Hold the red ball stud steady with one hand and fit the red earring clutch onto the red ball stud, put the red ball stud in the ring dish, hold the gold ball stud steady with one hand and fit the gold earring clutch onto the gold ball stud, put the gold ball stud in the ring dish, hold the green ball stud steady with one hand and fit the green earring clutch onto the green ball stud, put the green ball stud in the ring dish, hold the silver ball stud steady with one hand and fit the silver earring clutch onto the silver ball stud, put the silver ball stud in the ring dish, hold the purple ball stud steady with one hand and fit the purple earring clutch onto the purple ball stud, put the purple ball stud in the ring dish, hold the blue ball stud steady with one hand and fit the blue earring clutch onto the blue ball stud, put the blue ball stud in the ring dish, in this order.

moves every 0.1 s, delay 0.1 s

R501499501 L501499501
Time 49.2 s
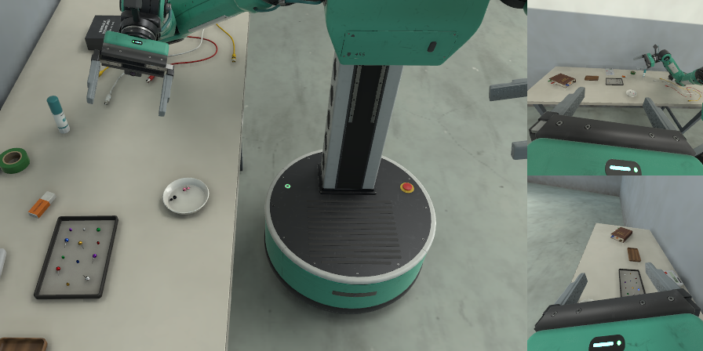C548 R441643417496536407405471493110e435679543 L573606369403525507509510599110e680649417

Le506493501
Le515481503
Le520473505
Le520471506
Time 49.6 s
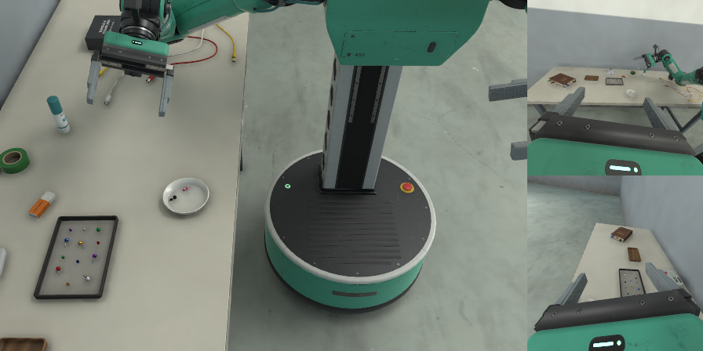C548 R441643417496536407405471493110e435679543 L573606369403525507509510599110e683645417

L501499502e518470506
Le514471505
R500498501500500500460 L501499501500500500460e513472506
R491499496502502499460 L491499502500500500460e504477501
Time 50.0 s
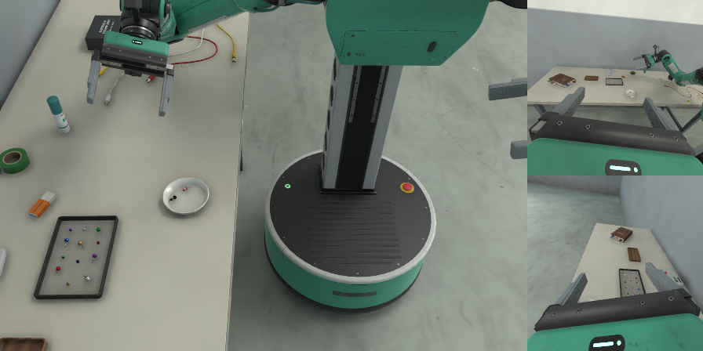C548 R441643417496536407405471493109e435679543 L573606369403525507509510599104e692630420

R478501488505504497460 L474499504500499501460e491487493
R468515482509508493460 L454499506500498502460e476494484
R464535480515513488460 L439500508501498503460e466494479
R470551484518516486465 L432500510501497503460e460492478
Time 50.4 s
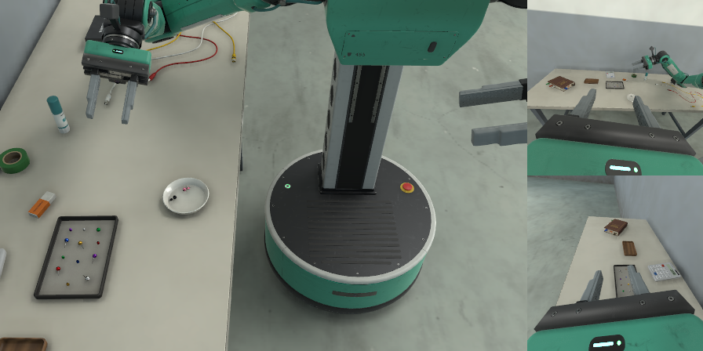C548 R429650410490549414402481501028e428672536 L556607371403523505507509599067e683625415

R480561490520517485500 L431501511501496504460e458492479
R488565495519517486500 L432504511501496504473
R491566496517515488500e488487487 L434508509502496505500
R492556497511510492500e493493491 L435515508502495505500
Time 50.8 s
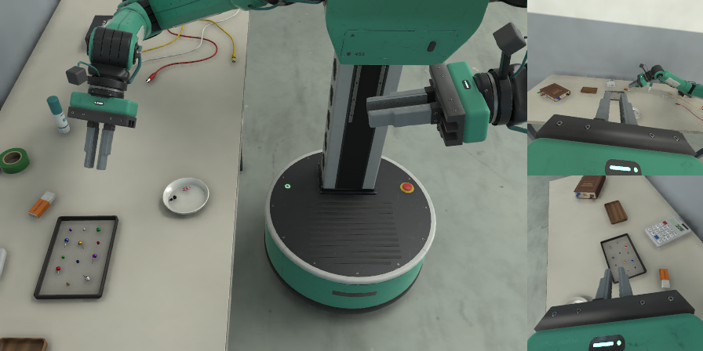C548 R421677405484573434402498522012e422666531 L526609374402517500502507600018e665622406

R495539498505504497500e498498497 L437524508501495505500
R498521500 L442533507501495505500
R500507501 L448542506502495505500
L454549503502495505500
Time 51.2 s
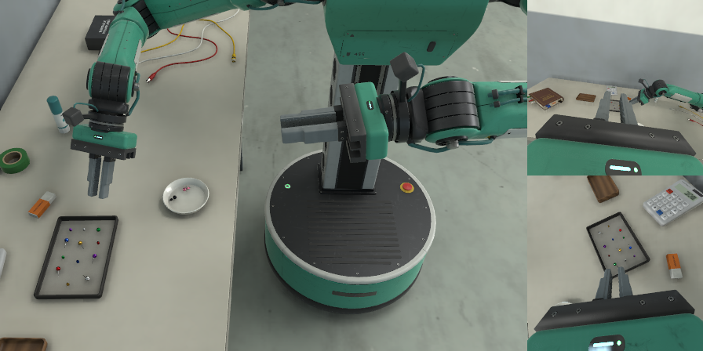C548 R419689405484577438403500525012e422666530 L503620376401511495496505600018e650623403

L458554502502495505500
L462558502501496505500
L465560502501496505500
L468561501502496504500
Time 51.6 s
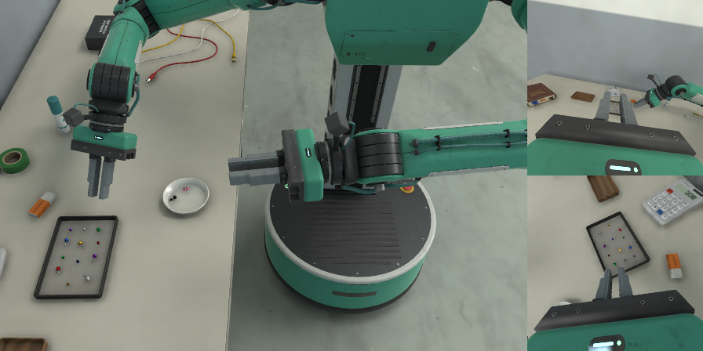C548 R419688405484577438403500525012e422666530 L485643377401505490490503599018e633638402

L469561501502496503500e459577531
L469562501501497502500e454579543
R501499501 L469563501500498502500e448573553
L475554501e453553549
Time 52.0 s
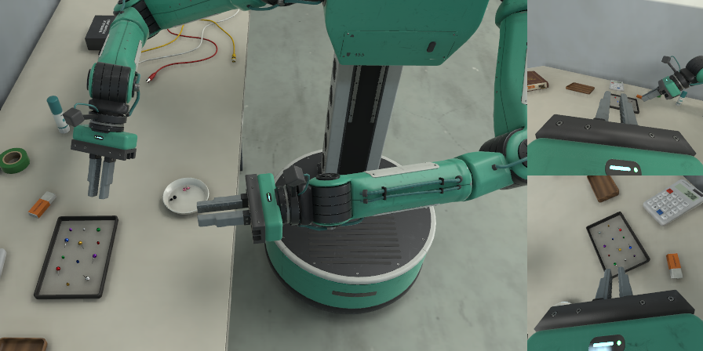C548 R419688405484577438403500525012e422666530 L471669377401501486486500599018e615670415

L483539501
L491521501
L497508501
hold
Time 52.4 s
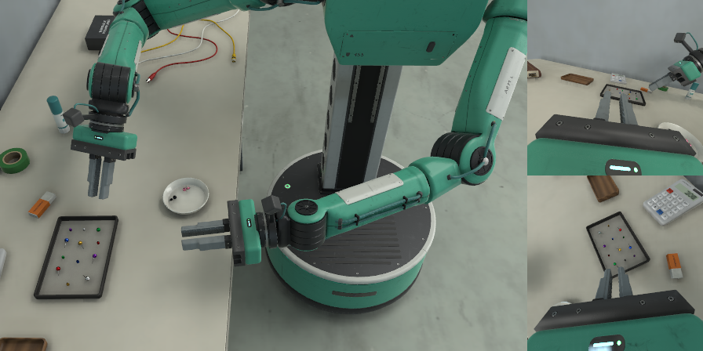C548 R419688405484576438403500525012e422667530 L464684377401500485485500599018e600686430

hold
hold
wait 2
R501498502 L502498502
R501497502 L502497502
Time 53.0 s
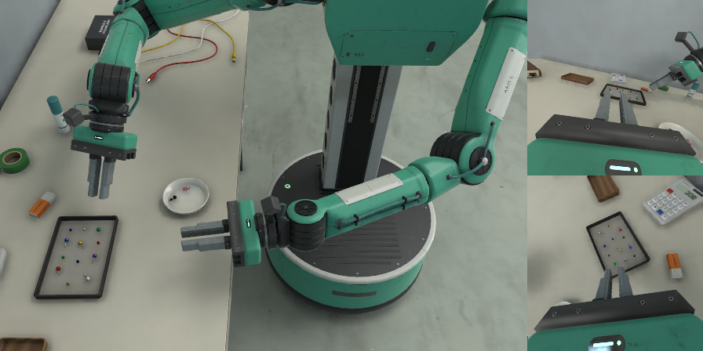C548 R419688405484576438403500525012e422667530 L464684377401500485485500599018e600686430

hold
hold
hold
R496500489501499500500 L501498502508500501500
R490502477503498500500 L501498502517500503500
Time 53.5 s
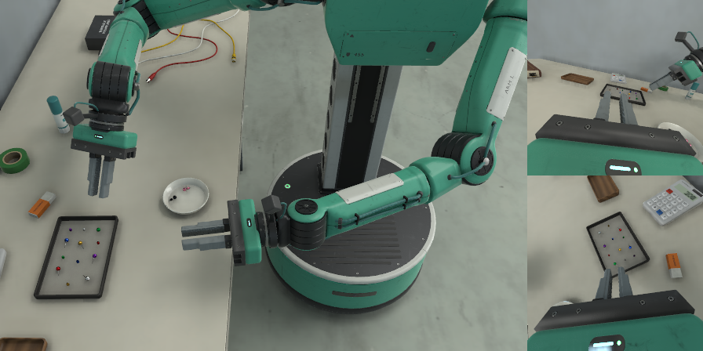C548 R419688405484576438403500525012e422667530 L464684377401500485485500599018e601686430

R485503465509493499500e472457457 L501499501524500504500
R483504460515488498500e468437444 L501499501528500504500
R485502467514488499500e475436448 L501498502523500503500
R489501477511491499500e485441457 L502498501517500502500
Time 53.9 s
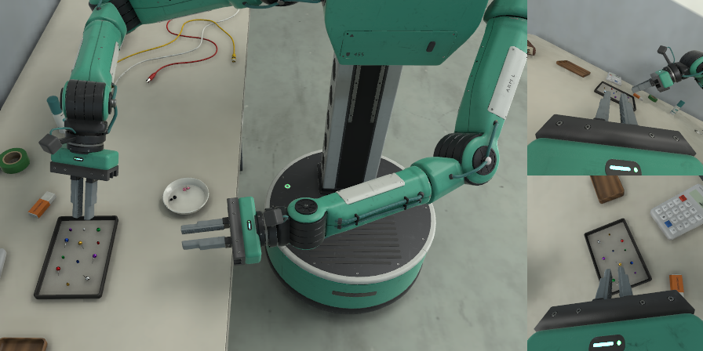C548 R414690391491584447401499515012e412650514 L464683378401500485486468594018e602684428

R491501485510492499500 L502498503513500502500
R488498487509493500500e497413454 L501497502512500502500
R487500485510493500500e507418446 L501499502514500502500
R487507478512492499500e517436431 L501498501519500503500
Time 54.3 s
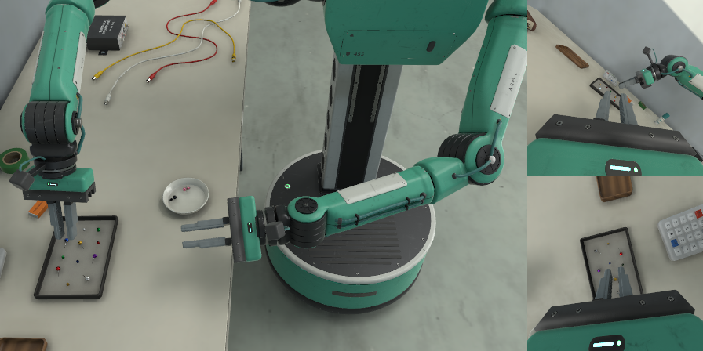C548 R409691382497592460400498503012e408620496 L464684378401500485487448584018e603683427

R485513472512491499500e524458421 L500498502523500504500
R491517478509493499500e523478436 L500498502521500503500
R497517491e513496465 L500498502516500502500
R500511501500499500500 L501497503510500502500
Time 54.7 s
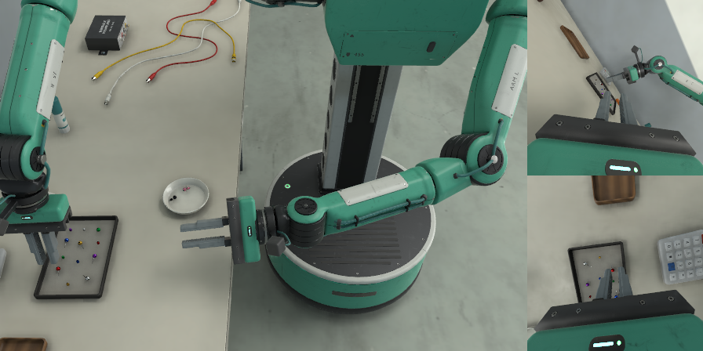C548 R404697371502597476400500491012e417601468 L464684378401500485490424565018e603681425

R501504503
hold
L502499500
hold
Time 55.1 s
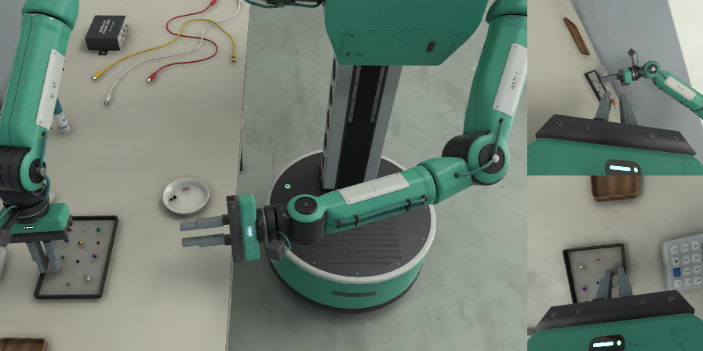C548 R404700371503597476401500490012e418601465 L464683379401500485491419558018e604681425

hold
hold
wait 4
R502498502
R504499501
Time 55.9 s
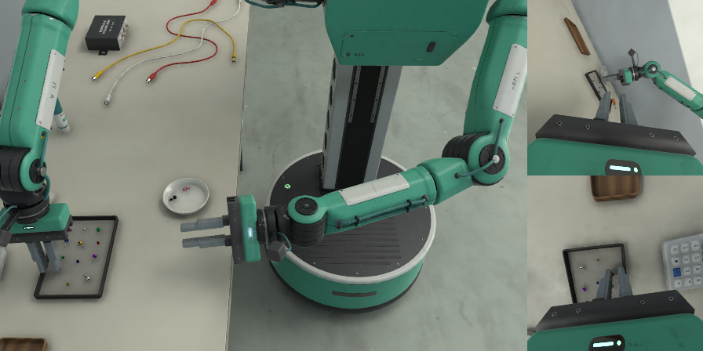C548 R404701371503597476401500490012e417601465 L464683378401500485491419558018e604681425

R506500500
R507500500
R506501501
R503502501
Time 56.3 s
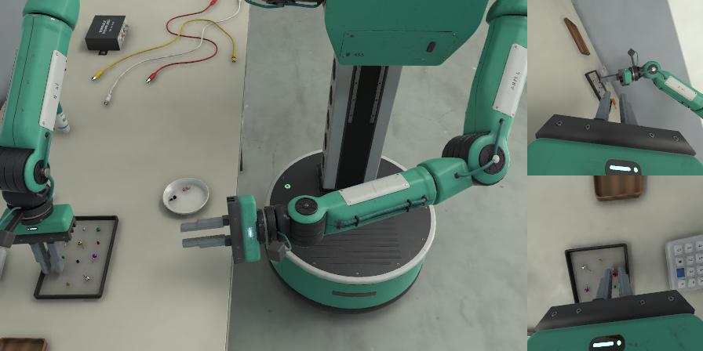C548 R406701371503597476401500490012e418601465 L464683378401500485491419558018e604681425

R501503501
R501502501
R501501502
R501500502500500501500
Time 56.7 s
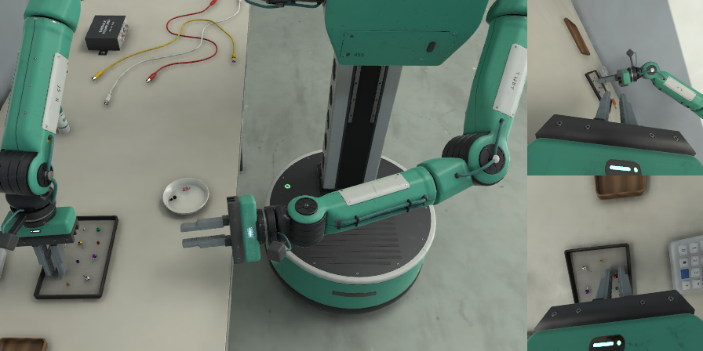C548 R406703371503597476401500490012e418601464 L464683378401500485491419558018e604681425

R501501502
R501501501
R501501501
R501501501
